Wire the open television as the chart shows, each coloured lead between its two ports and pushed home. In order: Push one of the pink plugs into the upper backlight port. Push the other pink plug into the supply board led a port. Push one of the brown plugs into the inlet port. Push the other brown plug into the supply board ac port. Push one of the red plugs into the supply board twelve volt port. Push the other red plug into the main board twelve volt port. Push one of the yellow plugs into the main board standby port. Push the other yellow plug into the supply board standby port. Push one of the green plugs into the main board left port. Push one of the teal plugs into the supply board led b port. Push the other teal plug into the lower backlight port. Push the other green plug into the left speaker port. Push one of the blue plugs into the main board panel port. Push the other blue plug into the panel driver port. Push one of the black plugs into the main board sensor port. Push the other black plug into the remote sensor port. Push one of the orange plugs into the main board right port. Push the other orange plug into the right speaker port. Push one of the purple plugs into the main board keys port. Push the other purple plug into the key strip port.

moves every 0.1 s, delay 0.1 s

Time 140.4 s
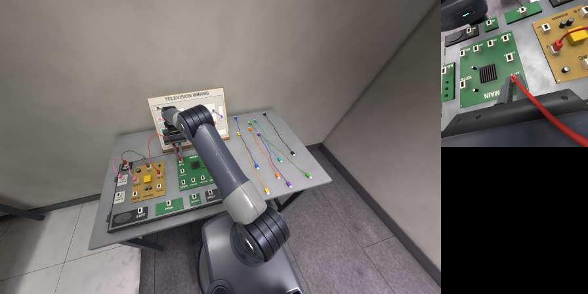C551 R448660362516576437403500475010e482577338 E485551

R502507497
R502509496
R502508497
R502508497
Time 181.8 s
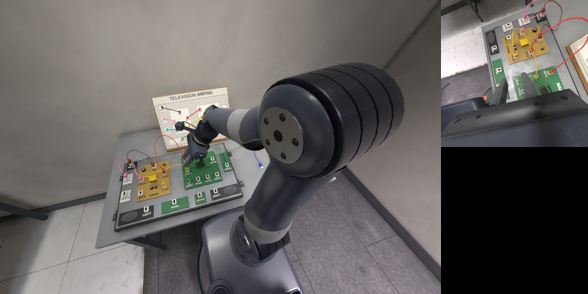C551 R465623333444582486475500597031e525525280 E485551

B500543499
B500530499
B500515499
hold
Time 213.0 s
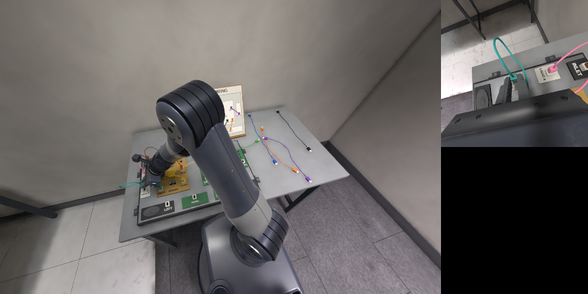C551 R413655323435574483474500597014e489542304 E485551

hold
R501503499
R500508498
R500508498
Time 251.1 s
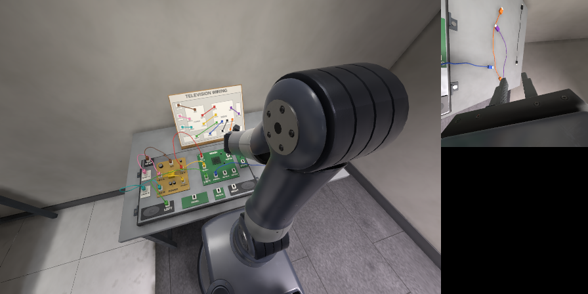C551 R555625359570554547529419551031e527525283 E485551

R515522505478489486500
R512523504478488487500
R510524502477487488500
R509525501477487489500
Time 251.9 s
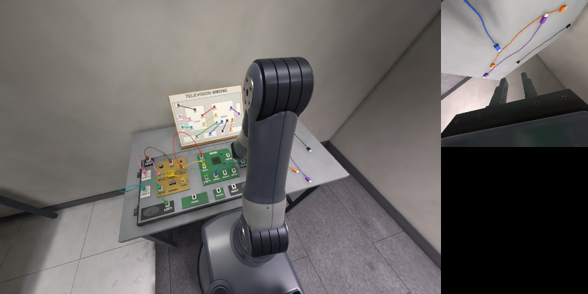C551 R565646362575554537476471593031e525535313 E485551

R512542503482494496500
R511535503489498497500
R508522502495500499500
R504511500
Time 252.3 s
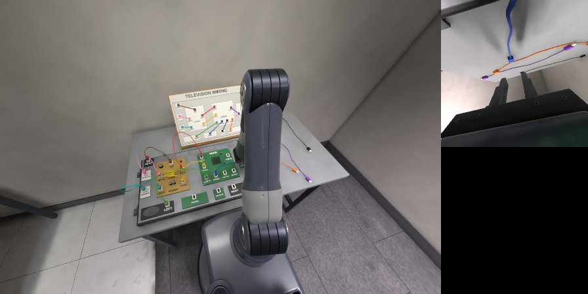C551 R570663363577557529465499594031e526547331 E485551

hold
hold
R500499500
hold
R506504502500503500500
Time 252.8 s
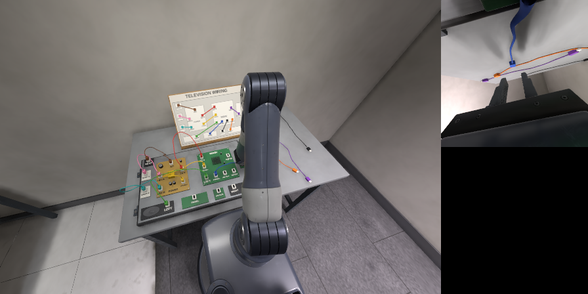C551 R571666363577558528465500594031e527549333 E485551

R516512506500509500500
R520518507500511500500
R516520505501509500500
R511518503501505500500
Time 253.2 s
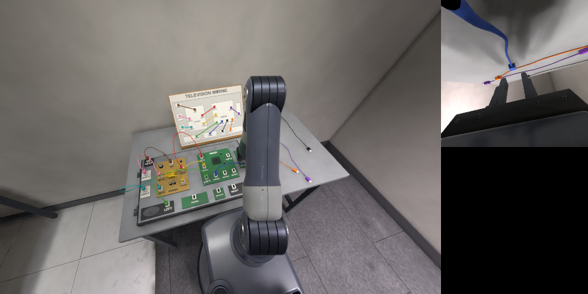C551 R577671366579558520475500597031e530554338 E485551

R507514501500502500500
R504508500
R501503500
hold
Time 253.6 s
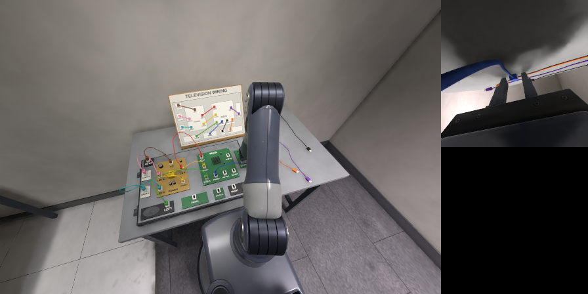C551 R580677367580557516480500598031e533561343 E485551

R500500499500500500468
hold
hold
hold
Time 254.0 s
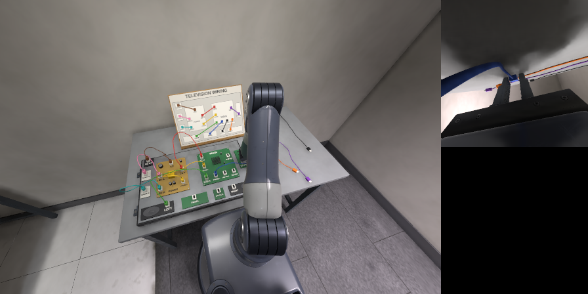C551 R580678367580557516480500598017e533561343 E485551

hold
hold
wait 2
R499487499
R498472498
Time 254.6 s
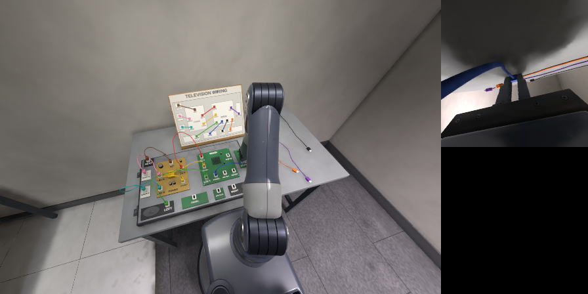C551 R580677366580557516480500598014e533561343 E485551

R495456497500500503500
R491447495499500505500
R489443493498500509500
R488445493497500513500
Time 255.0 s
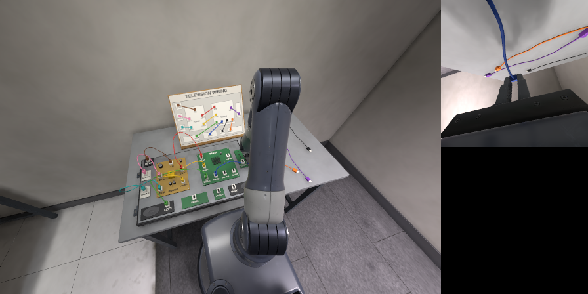C551 R577657365577562516480500598014e532545328 E485551

R487445492497500515500
R483447491496499516500
R474451487496499518500
R465457483496500519500
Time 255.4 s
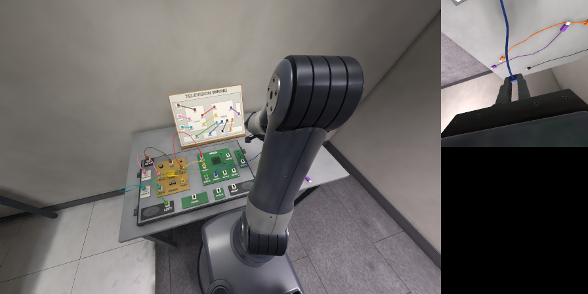C551 R570633361560579514479499598014e532528298 E485551

R455468478495499519500
R449481474495499519500
R444491471495499519500
R442498471494499520500
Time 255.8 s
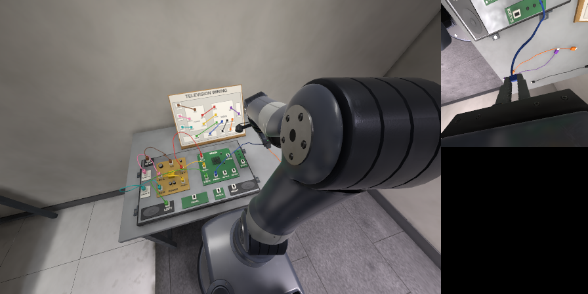C551 R549621352535593510478498597014e530524275 E485551

R442501471494500520500
R442502470494500520500
R442502470494499520500
R442501471494499519500
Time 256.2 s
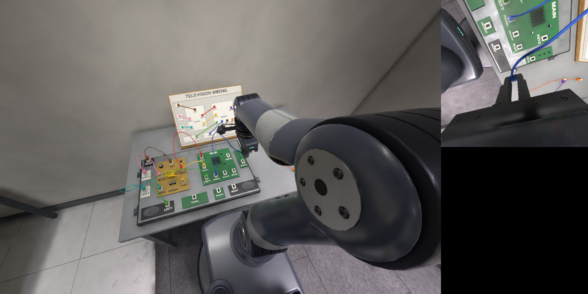C551 R523621339507600503476499597014e532524264 E485551

R441501470494500519500
R441502470494500520500
R443505470494499520500
R444510471494499520500
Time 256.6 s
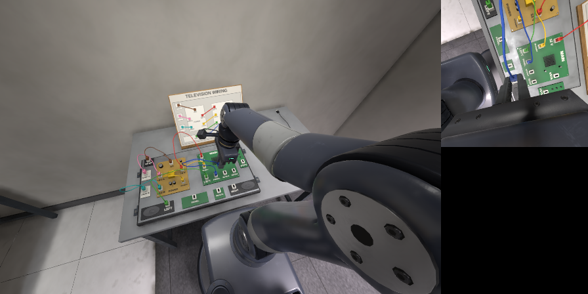C551 R498621326478597496475499597014e534525258 E485551

R449522474494500519500
R457535478494500518500
R469547484495500515500
R481553490496500511500
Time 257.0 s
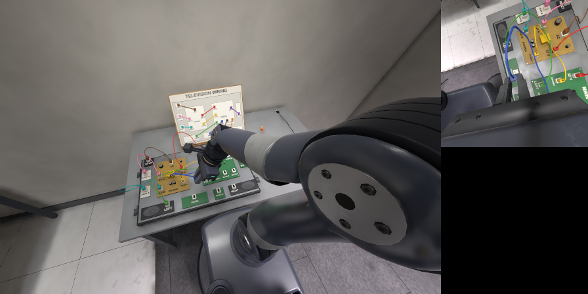C551 R476632316452587488474499597014e533524265 E485551

R490552494498500507500
R496546495499500503500
R499532496
R501518498
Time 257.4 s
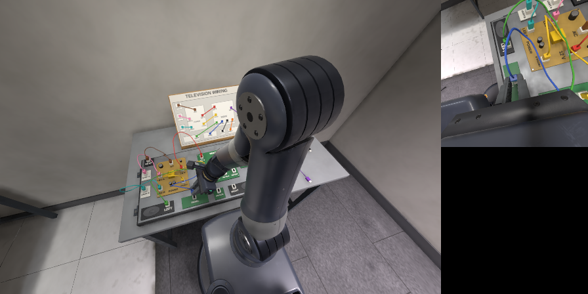C551 R472653313444582486474499597014e521527290 E485551

R501507499
hold
hold
hold
R501500500
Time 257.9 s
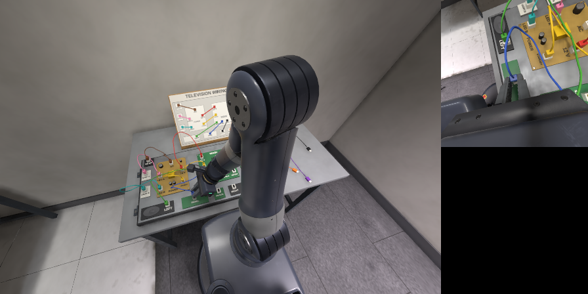C551 R472656313445582486474499597014e518529296 E485551

R501502500
R501506500
R501508499
R501507500
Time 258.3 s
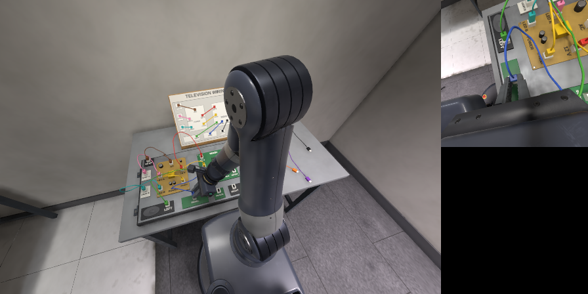C551 R472658313445582485474499597014e517529297 E485551

R500507500
R500508500
R500508499
R500507500
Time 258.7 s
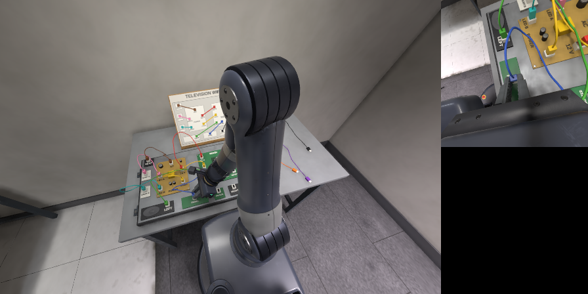C551 R472660313444582486474499597014e515531301 E485551

hold
hold
R499508499
R499512499
R498513499
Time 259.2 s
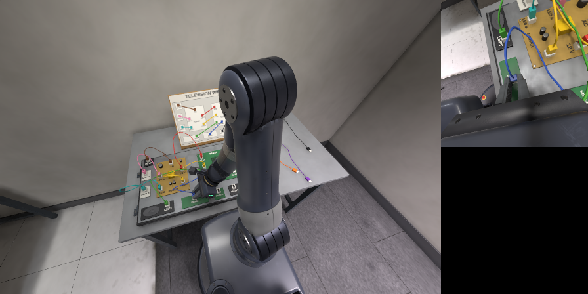C551 R472661313444581485474499597014e514532303 E485551

R498512499
hold
hold
R499506500
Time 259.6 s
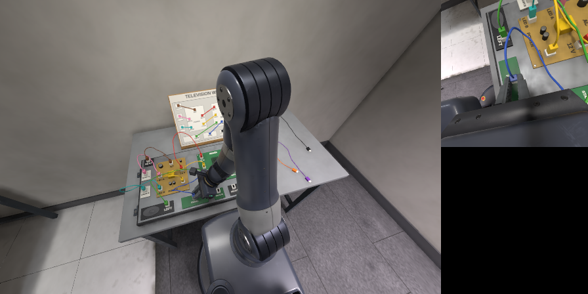C551 R471662313443581485474499597014e513533305 E485551

R500500500
R501499500
hold
hold
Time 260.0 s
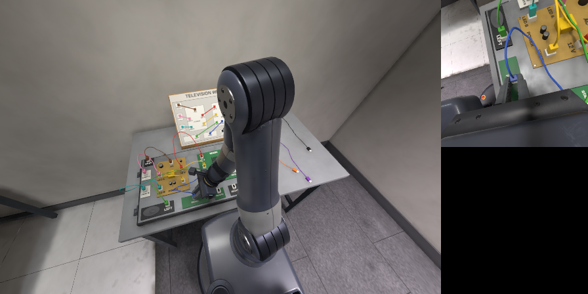C551 R472661313445582486474499597014e514532303 E485551

R501499500500500500512
hold
hold
hold
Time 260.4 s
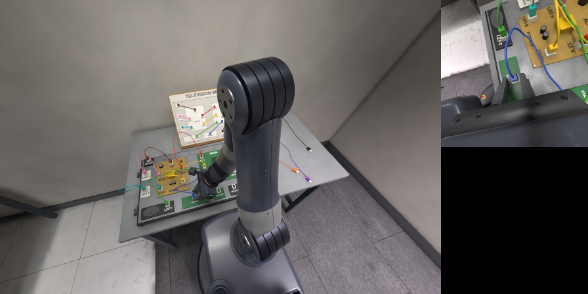C551 R472661313445582486474499597026e514532303 E485551

R501498500
R505490501
R511480503499500500505
R515466504
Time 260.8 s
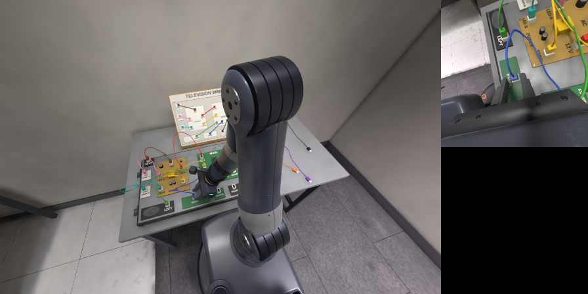C551 R473658313445582485474499597026e516531301 E485551

R515456504500500500500
R513451502
R509450501
R505454501
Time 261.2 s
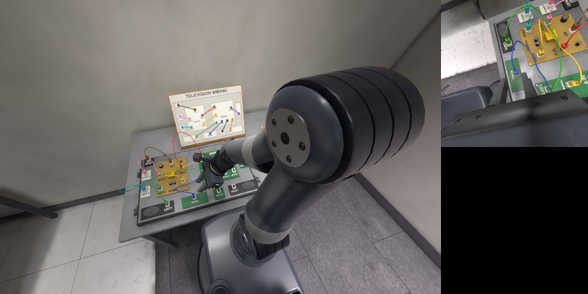C551 R479639315445582486474499597031e528525278 E485551

R502461501
R500474500
R499485500
hold
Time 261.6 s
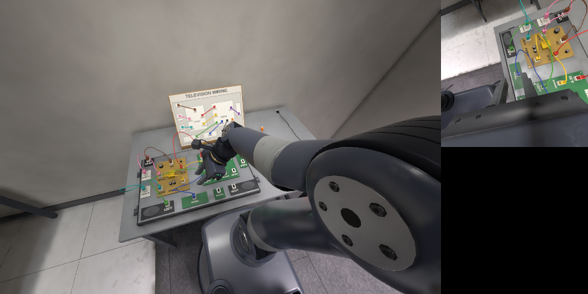C551 R480624315445582486474500597031e534525261 E485551

R500498500
hold
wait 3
R500501501
hold
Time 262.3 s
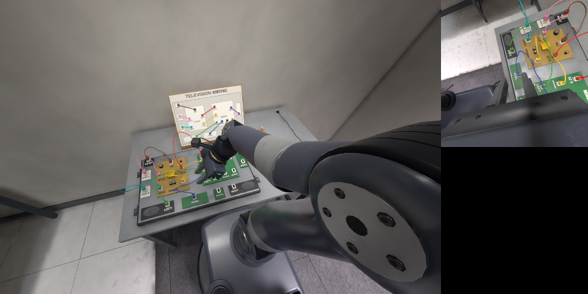C551 R480623315445582485474500597031e534525260 E485551

hold
hold
B500497500
B500487500
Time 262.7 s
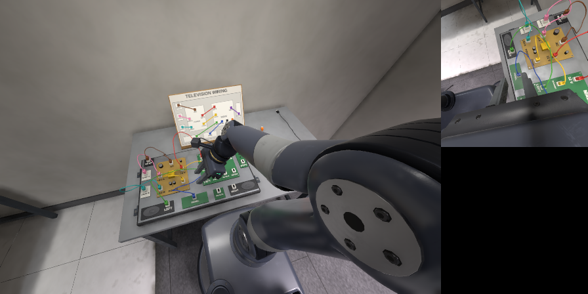C551 R480623315445582485474500597031e534525260 E485551

B500472500
B500459501
B500449501
B501443500
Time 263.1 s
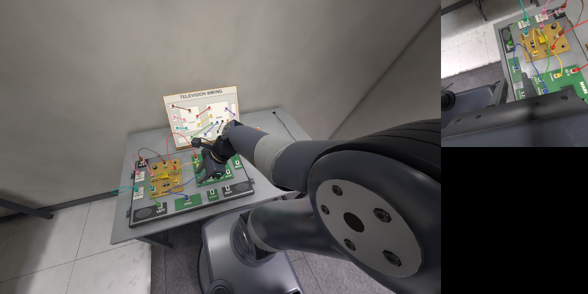C551 R480623315445582485474500597031e535525260 E485551

B501441500
B500443501
B500447501
B500456500
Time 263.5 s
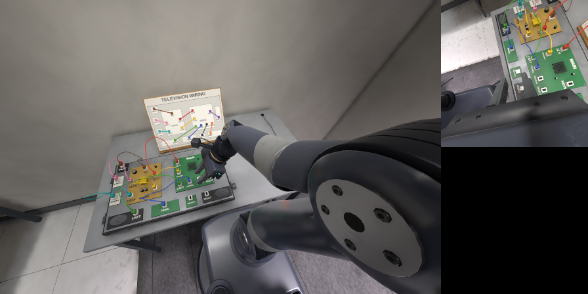C551 R480623315445582485474500597031e534525260 E485551

B500469500
B500483501
hold
hold
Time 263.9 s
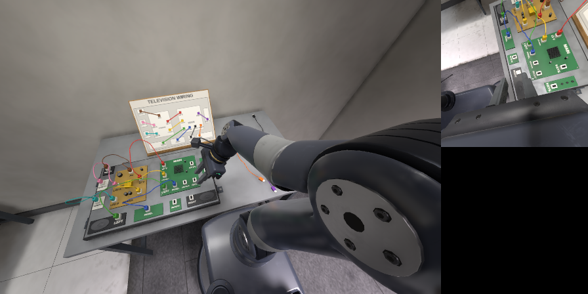C551 R479623315444582485474500597031e533525260 E485551

hold
hold
hold
R510496507
